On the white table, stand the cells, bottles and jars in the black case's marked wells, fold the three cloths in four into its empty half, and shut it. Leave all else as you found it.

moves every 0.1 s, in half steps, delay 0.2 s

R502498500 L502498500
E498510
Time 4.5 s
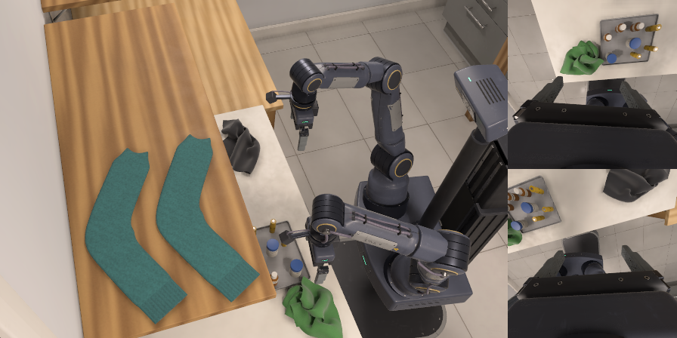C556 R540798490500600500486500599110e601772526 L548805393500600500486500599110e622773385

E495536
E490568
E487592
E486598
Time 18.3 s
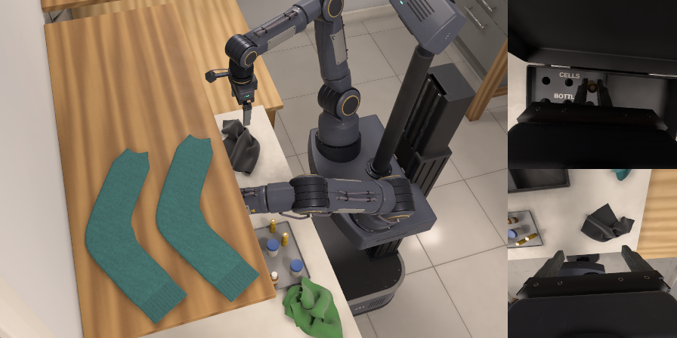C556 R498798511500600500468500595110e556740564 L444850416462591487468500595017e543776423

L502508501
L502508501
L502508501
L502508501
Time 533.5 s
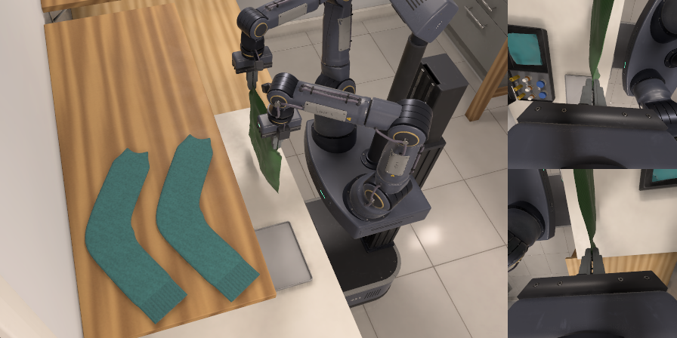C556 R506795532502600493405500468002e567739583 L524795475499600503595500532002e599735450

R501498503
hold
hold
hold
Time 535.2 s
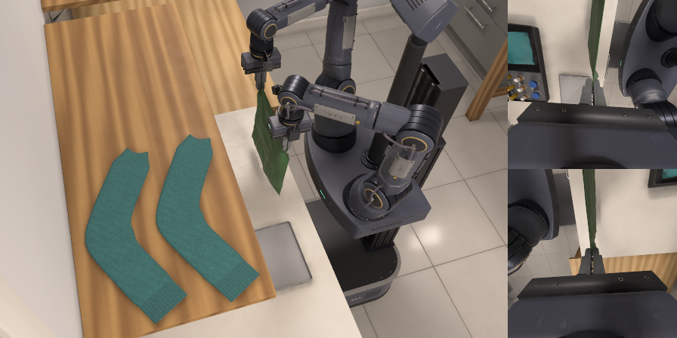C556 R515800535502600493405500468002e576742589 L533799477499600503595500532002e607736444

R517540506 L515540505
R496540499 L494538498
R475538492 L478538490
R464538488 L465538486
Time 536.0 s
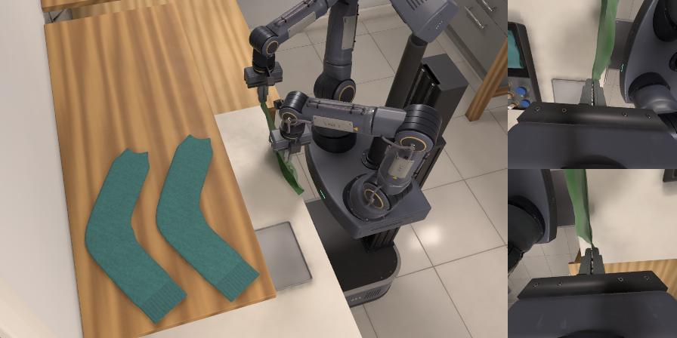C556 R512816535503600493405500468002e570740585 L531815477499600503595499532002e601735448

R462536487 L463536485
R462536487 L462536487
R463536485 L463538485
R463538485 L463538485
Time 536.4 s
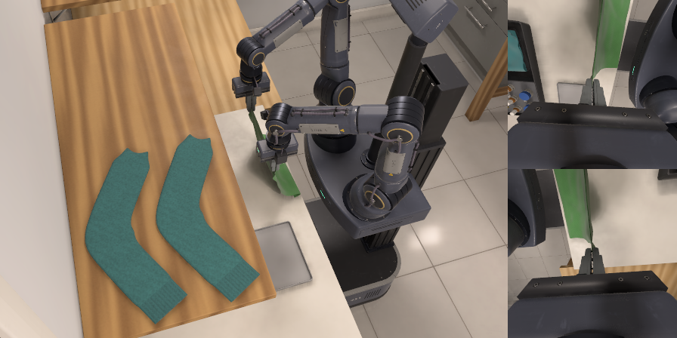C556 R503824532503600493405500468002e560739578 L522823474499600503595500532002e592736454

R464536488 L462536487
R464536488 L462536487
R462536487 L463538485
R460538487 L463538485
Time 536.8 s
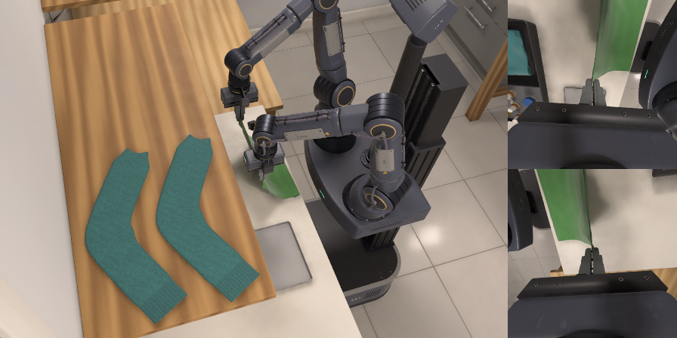C556 R495833529502600493405500468002e550740572 L514832471499600503595500532002e582738457

R463536485 L462536487
R463536485 L460536487
R460536487e455516466 L461536485
R460534487 L463536485
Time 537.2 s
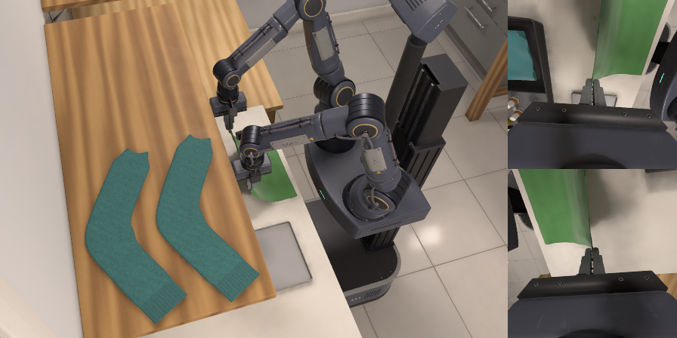C556 R486841526502600493405500468002e540743566 L505840468499600503595500532002e571743459

R461534485 L461536485
R460534487 L461534485
R458530486 L459530484e456530506
R456524485 L456522485
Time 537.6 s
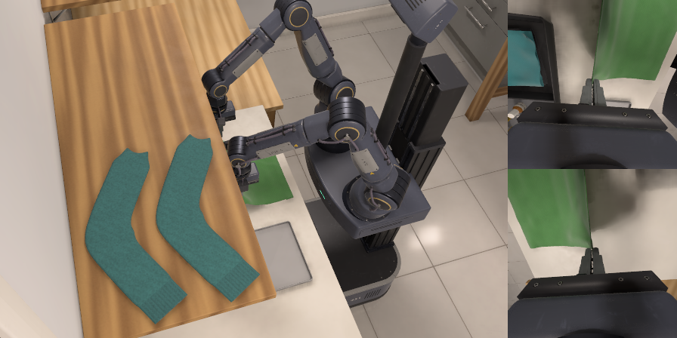C556 R477849523502600493405500468002e531747560 L496849465499600503595499532002e561748460

R457514483 L456512485
R461504485 L461506485
R470500490 L470502488
R479500493 L479500493
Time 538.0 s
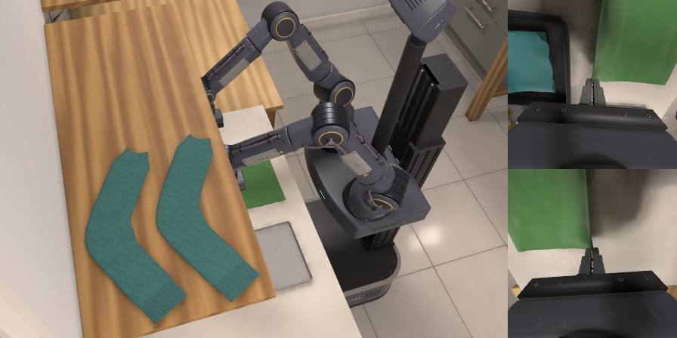C556 R467854520502600493405500468002e523753555 L486853462499600503595500532002e553754460

R491498495 L491498495
L499498497
R503498499
hold
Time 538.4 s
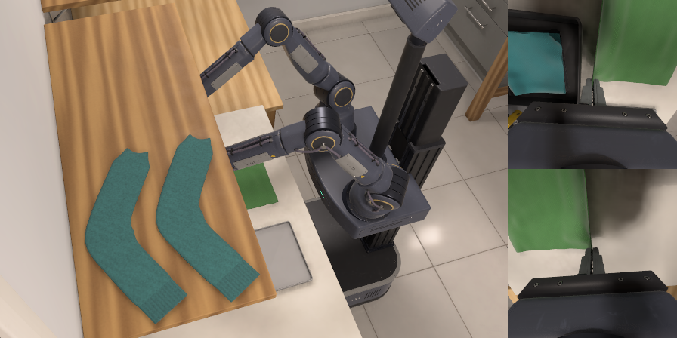C556 R463854518502600493405500468002e521754554 L482853460499600503595500532002e551756459

R502498501
R508494503 L508494503
R513488504 L513488504
R521482505 L521482505
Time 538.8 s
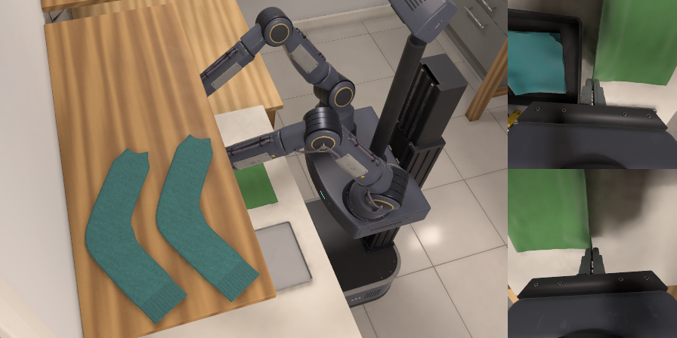C556 R464854519502600493405500468002e522754554 L482853460499600503595500532002e552756460

R527476507 L527478507
R533470509 L535472510
R538466513 L538464513
R542460514 L542458514
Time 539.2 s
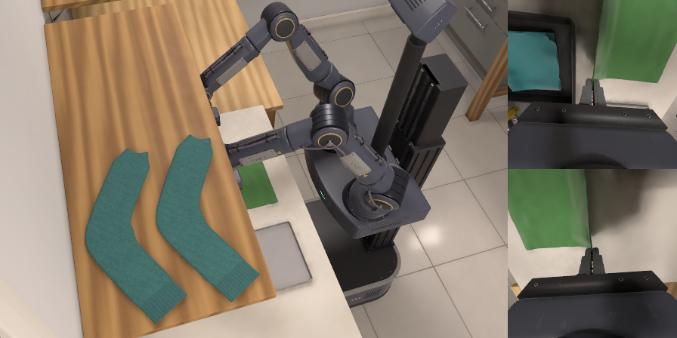C556 R469849520502600493405500468002e527750557 L488849462499600503595500532002e557751460

R542454514 L542454514
R540452511 L540452511
R540450511 L540450511
R540450511 L540450511e544478500
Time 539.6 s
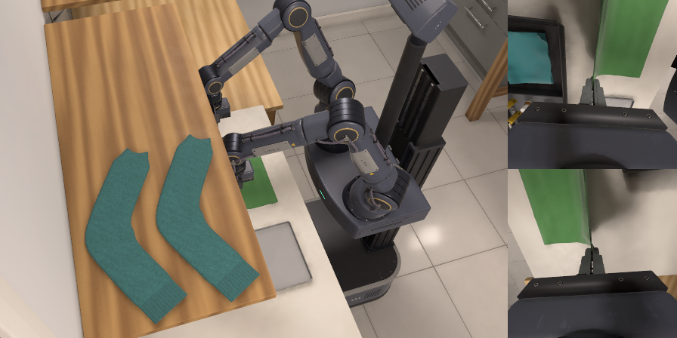C556 R477840523502600493405499468002e536745563 L496839465499600503595500532002e567745459

R540452511 L540452511e544480500
R540452511 L538452513
R538452513 L538452513
R540452513 L542452514
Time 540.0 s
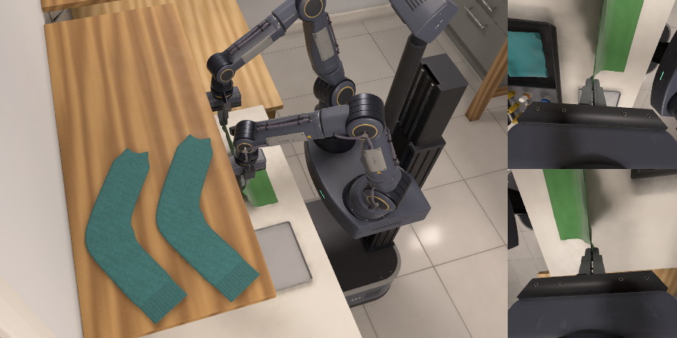C556 R485829526502600493405499468002e546741569 L504829468499600503595500532002e577740458

R542454512 L544454515
R544456513 L544456513
R544458515 L544458515
R546456513 L545456515
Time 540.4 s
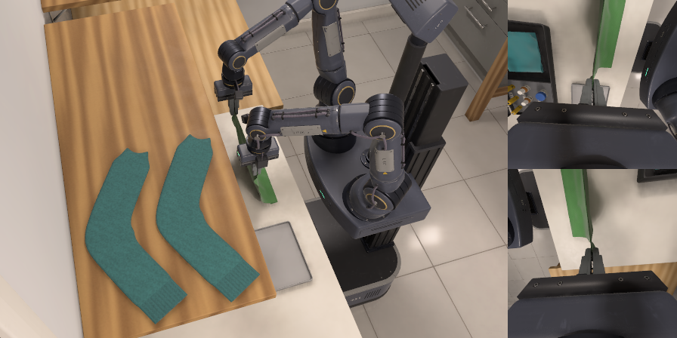C556 R494820529502600493405499469002e556739575 L513819470499600503595500532002e587737455

R546456513 L544456515
R545456515 L546456513
R545458515501500498500 L546458513
R544460513 L544462513
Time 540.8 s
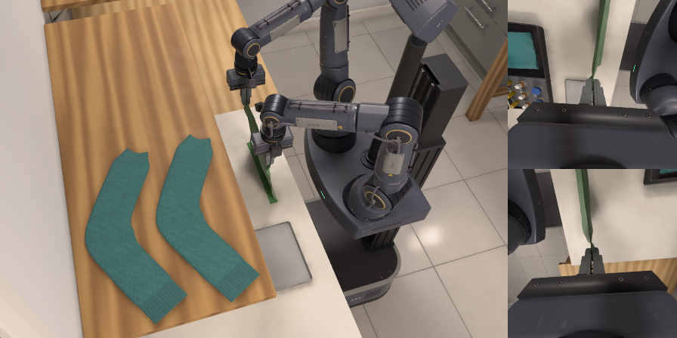C556 R503810532502600493405499468002e565739582 L522809474499600503595500532002e597736450

R542464512 L542466514
R537470510 L536470512
R529476508 L528474510
R521482507 L521482505
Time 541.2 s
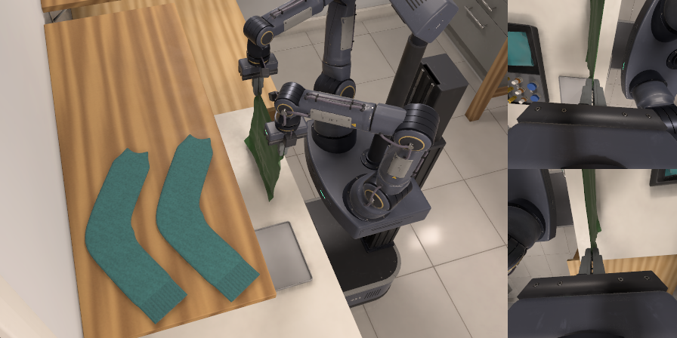C556 R512803534502600493405500469002e572741587 L531802477499600503595500532002e604736446

R515486505 L515486505
R509492503 L509492503
hold
hold
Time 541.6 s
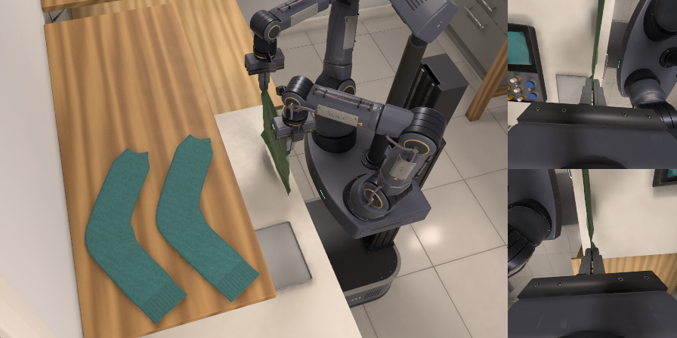C556 R515800536502600493405500469002e575742589 L534799478499600503595500532002e606736444

hold
hold
hold
hold
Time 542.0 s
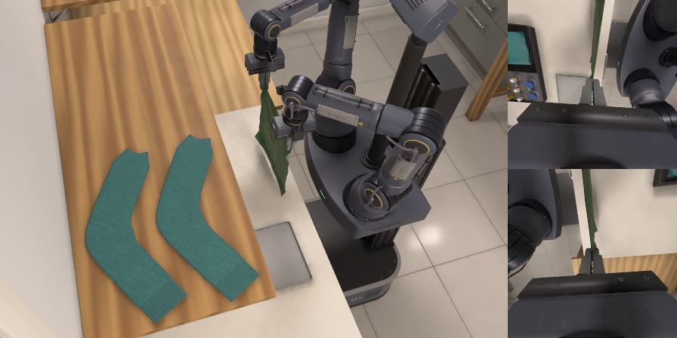C556 R515800536503600493405500469002e575742589 L534799478499600503595500532002e606736444

hold
hold
hold
hold
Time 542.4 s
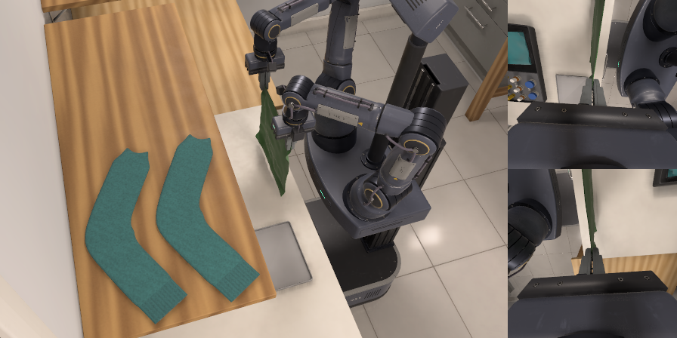C556 R515800536503600493405500469002e575742589 L534799478499600503595500532002e606736444

hold
hold
hold
hold
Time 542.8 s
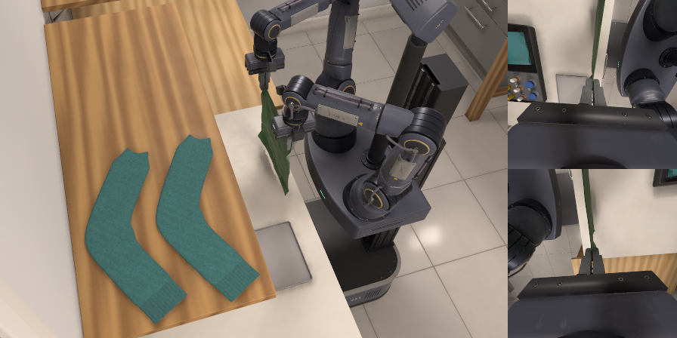C556 R515800536503600493405500469002e575742589 L534799478499600503595500532002e606736444

hold
hold
hold
hold
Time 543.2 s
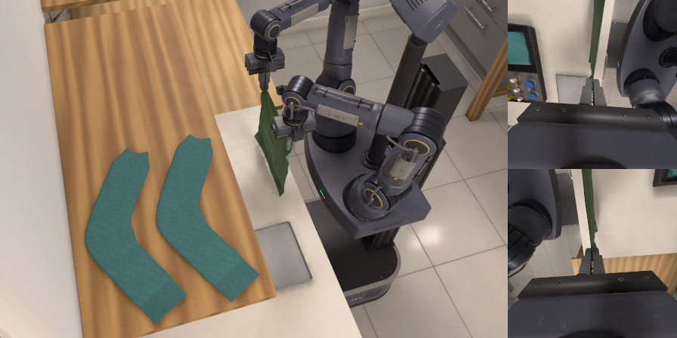C556 R515800536503600493405500469002e575742589 L534799478499600503595500532002e606736444

hold
hold
hold
hold
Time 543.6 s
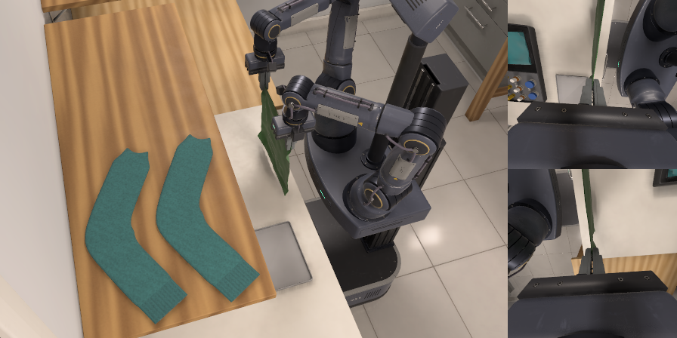C556 R515800536503600493405500469002e575742589 L534799478499600503595500532002e606736444

hold
hold
hold
R504498499 L504500499
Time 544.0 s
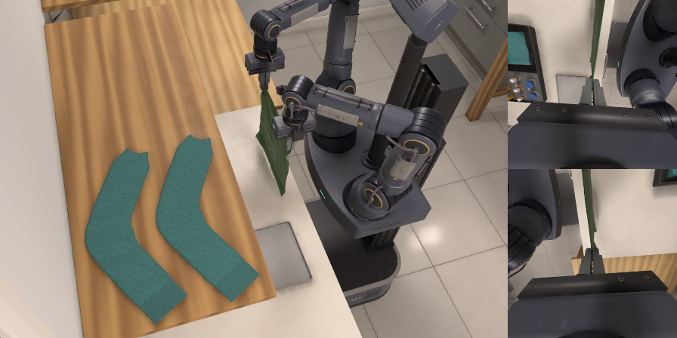C556 R515800536503600493405500469002e575742589 L534799478499600503595500532002e606736444

R506498500501500498500 L506500500501500498500
R510498501501500496500 L509498503501500496500
R513498504503500492500 L513498504503500492500
R519498506503500491500 L519498506504500489500
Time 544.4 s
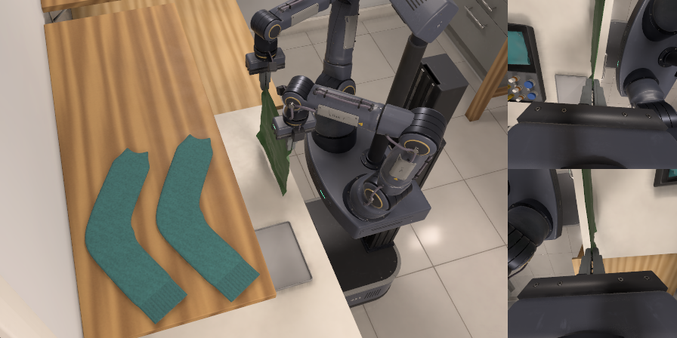C556 R516800536504600494405502469002e575741589 L535799478500600504595498532002e606736444

R523498506504500487500 L523496508504500487500
R527496507506500483500 L525496508505502485500
R527496509506500483500 L527498507506502483500
R527498509506500483500 L527498507506500483500
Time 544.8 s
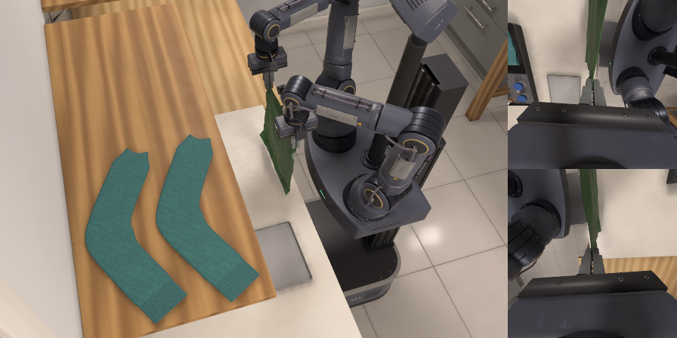C556 R521799537513599497406512469002e574741588 L539799480510599507594488532002e605736445

R527498507506500483500 L528496510506500483500
R527496507505500485500 L527496509506500483500
R527498509505500485500 L527498507506500483500
R528500510506500483500 L527500507505500485500
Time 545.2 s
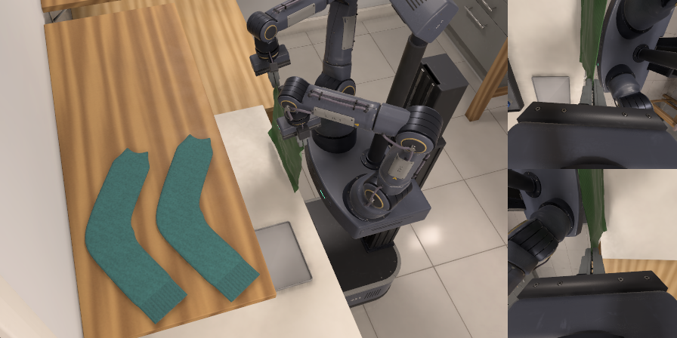C556 R526799539525597501408524470002e573741587 L544798481522597511592475531002e604736445

R529500508506500483500 L528502510505500485500
R527502507506500483500 L527502509506500483500e497498509
R525504508506500483500 L527502509506500483500e496498511
R523506508506500483500 L525506508506500483500
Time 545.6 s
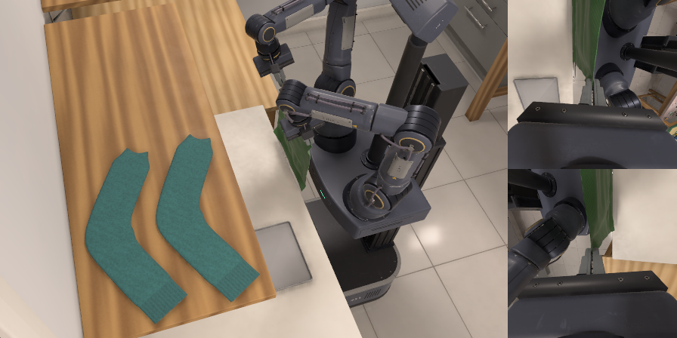C556 R532799541537593504412537471002e571741586 L550799483534593515588463530002e603736446

R520510504504500487500 L520512504506500487500
R514516503503498492500 L514516503503500491500
R509522503501500496500 L510520501
R506524502501500498500 L506524502501500498500
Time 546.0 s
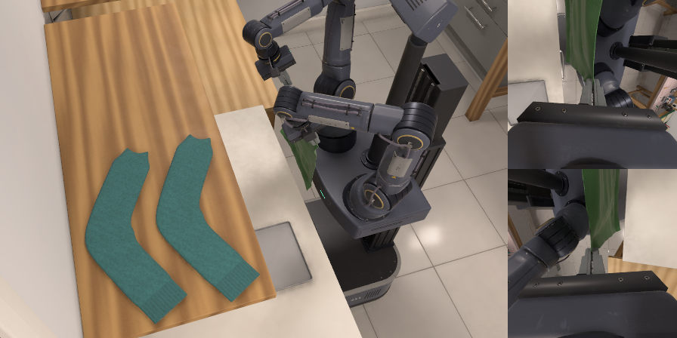C556 R535802542546589508416546472002e570740585 L554801484543588518584454528002e601735448

R504524501 L502526501
R502524501 L503524499
R503524499 L503524499
R503524499 L503524499
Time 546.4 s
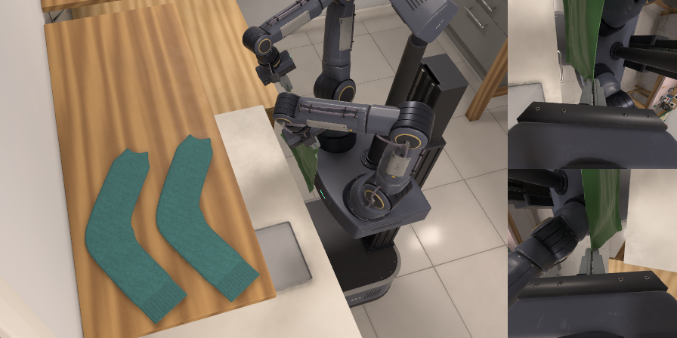C556 R536807542547588508416547472002e569740585 L554806485544588519583453528002e600735448

R502524501 L502524501
R500524500 L502524501
R503520499 L502522501
R503516499 L503518499
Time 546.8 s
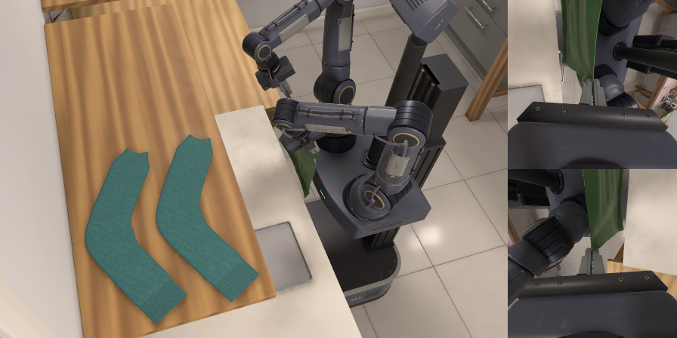C556 R536813542547588508416547472002e568740584 L554812485544588519583453528002e599735449

R502512501 L503512499
R502510501 L502508501
hold
hold
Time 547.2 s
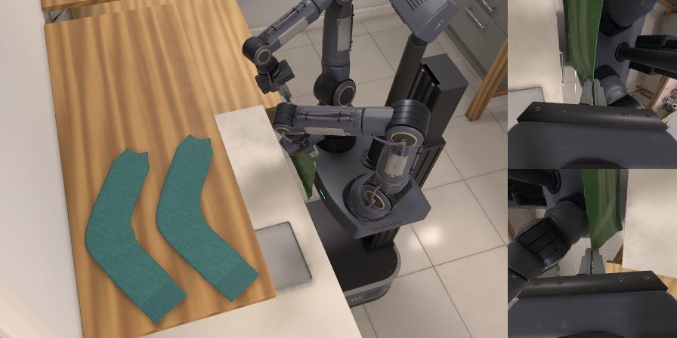C556 R536816542547588508416547472002e567740583 L554815485544588519583453528002e598736450

hold
hold
hold
hold
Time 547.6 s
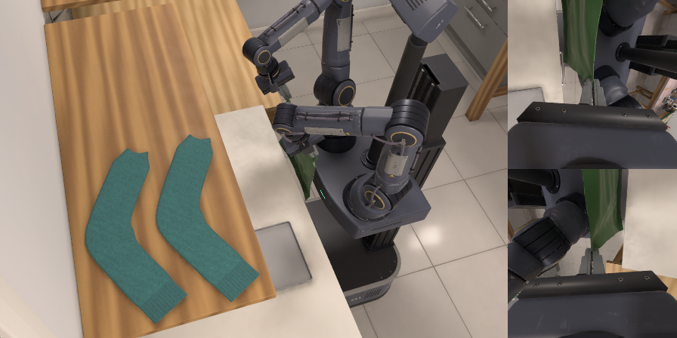C556 R536816542547588508416547472002e567740583 L554815485544588519584453528002e598736450

hold
hold
hold
hold
R495500496499500502500 L495500496499500502500
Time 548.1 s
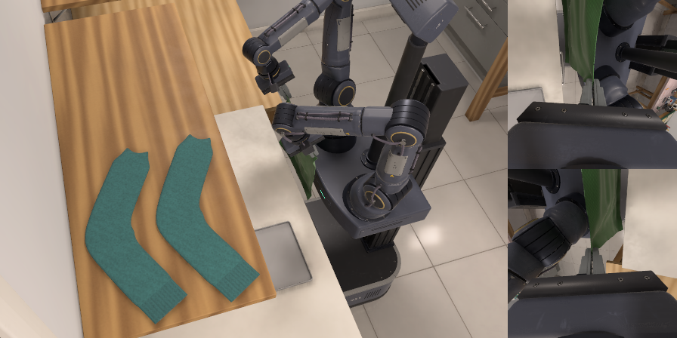C556 R536816542547588508416547472002e567740583 L554815485544588519584453528002e598736450

R487500494499500504500 L487500494498500506500
R477500492497500508500 L480500491497500508500
R472500490496500511500 L472500490497500509500
R464500488496500513500 L462502487496500513500
R457500483495500515500 L456502485494500517500
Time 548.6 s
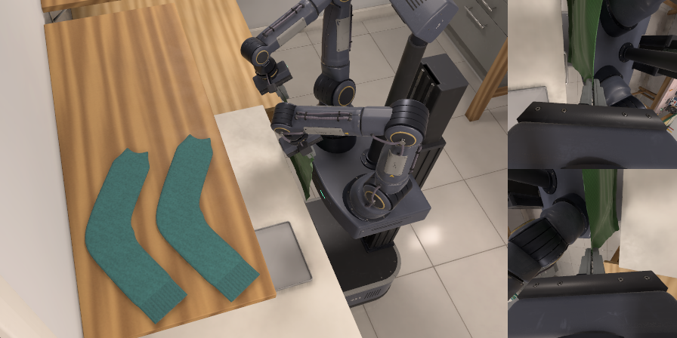C556 R532816541543590507414543472002e566739582 L551815483540590517585457529002e597736450

R451504482494500517500 L451504482494500517500
R449506483494500519500 L449506481494500519500e489500513
R447508482494500519500 L448508480494500519500
R449510483494500519500 L449510483494500519500
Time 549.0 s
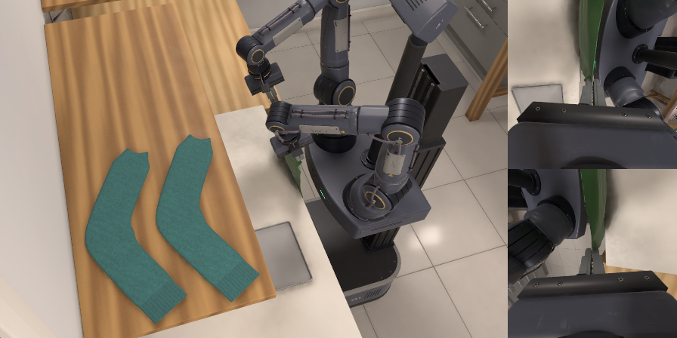C556 R522817538532595503410532470002e563739580 L540816480529595514590468530002e594736452

R449512483495500521500 L448512480494500519500
R449512481494500519500 L449512481494500519500
R451514482494500517500 L453516484494498517500
R453520484496500513500 L453520484496500513500
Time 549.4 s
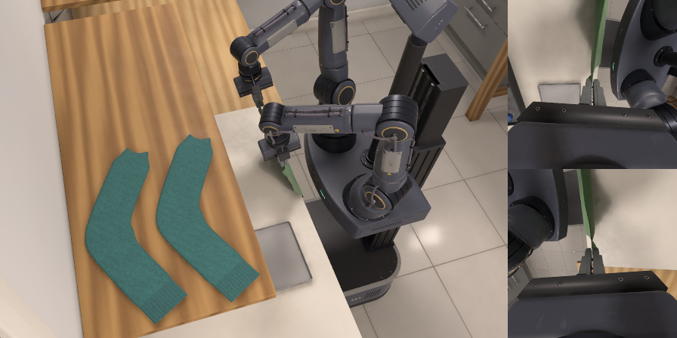C556 R510820534519598499407518469002e559739578 L529819476516598509593482531002e591736454

R456526485497500509500 L457526483497500509500
R460530487497502508500 L461530485497500508500
R460532487498500506500 L461532485498500506500
R461530485498500506500 L460530487500500506500e465510518
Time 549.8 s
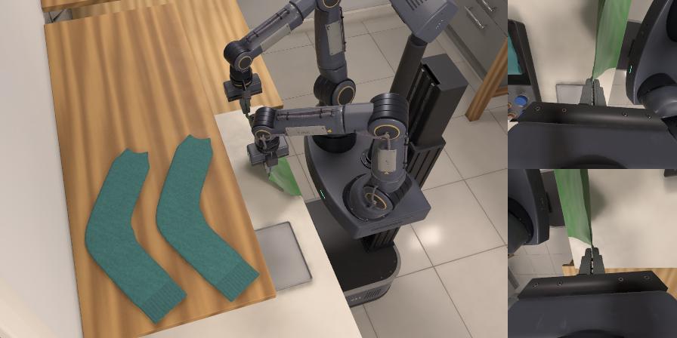C556 R499825530511599496405509469002e553739574 L518824472508600506594491532002e585737456

R461530485498500506500 L460532487500500506500
R462530487498500506500 L462532487498500506500
R462530487498500506500e469508473 L463530485498500506500
R463530485498500506500 L463530485498500506500
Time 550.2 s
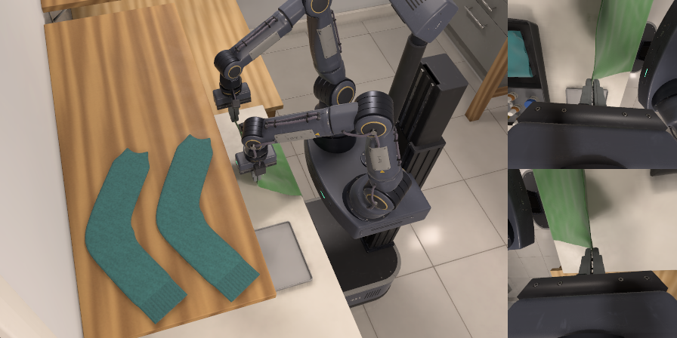C556 R490832527507600495405505469002e545741569 L509831469504600505595494532002e577740460

R461532485498500506500 L461532485498500506500
R460530487498500506500 L460532487498500506500
R460530487 L460530487
R462530487 L463530485
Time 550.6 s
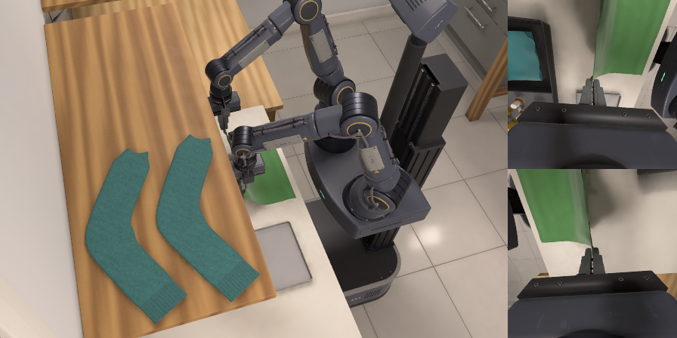C556 R481839524504600493405502469002e538744563 L500839466501600504595498532002e568744461

R462532487 L463532485
R463530485 L462532487499500502500
R465528486501500503500 L464528488
R468526489 L468526487
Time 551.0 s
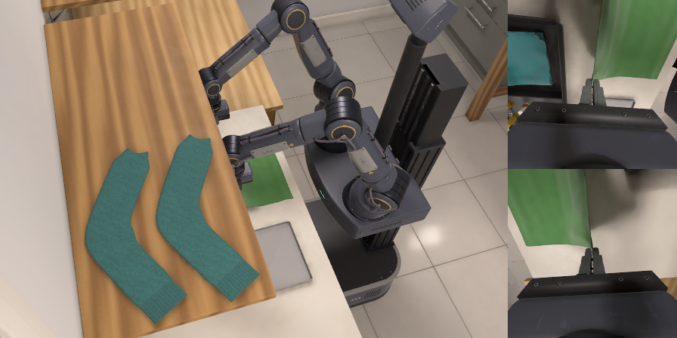C556 R473846521503600493405501468002e529748558 L491846463500600504595499532002e559749461

R472522490 L474522489
R475518492 L477520492
R484514492 L483514494
R489510494 L489510494
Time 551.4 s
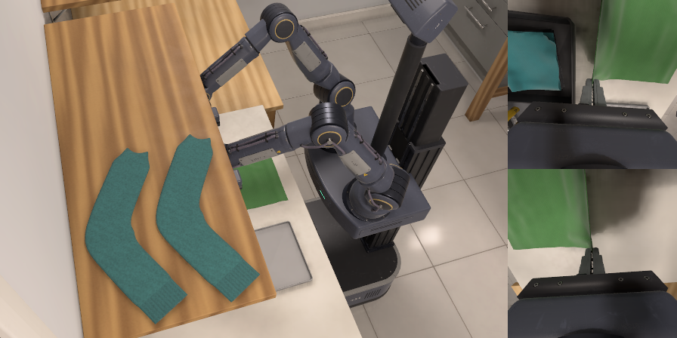C556 R465852519503600494405501468002e523753554 L484851461500600503595499532002e553754461

L495502496
hold
R502498501
hold
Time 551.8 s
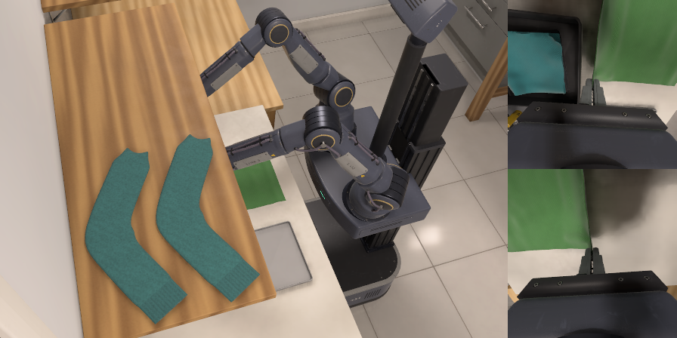C556 R463854518502600494405500468002e521754554 L482853460499600503595500532002e551756461

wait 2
R508494501499500502500 L508496503499500502500
R516490503 L515490505
R525484506499500504500 L523484506499500504500
R530480510 L529480508e527478509
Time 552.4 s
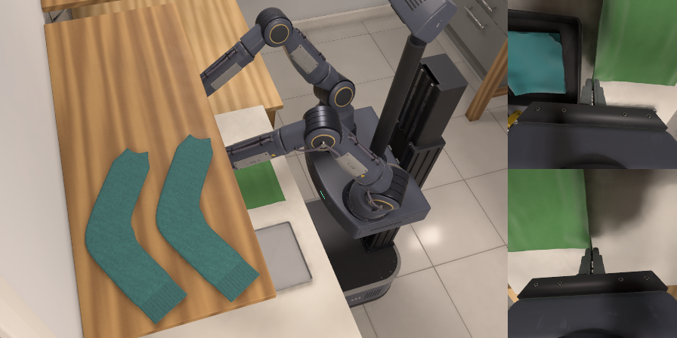C556 R464853518502600493405500468002e522753554 L483853461499600503595500532002e553755461

R536478512499500504500 L539478511499500504500
R544478513499500504500 L544478515499500504500
R550482515498500506500 L550482515498500506500
R550488515498500506500 L552490515498500506500
